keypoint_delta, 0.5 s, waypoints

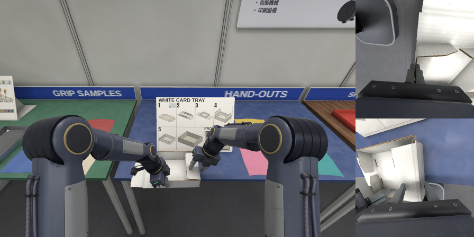R 88 649 469, -35 94 0, 94 35 0, 50. L -47 678 411, 34 94 1, -1 0 100, 2. Base. Camera 1512, 0 61 80, 100 0 0

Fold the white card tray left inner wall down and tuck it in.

R493504501508507502520501502 L501500500501500493500499502 B499500500
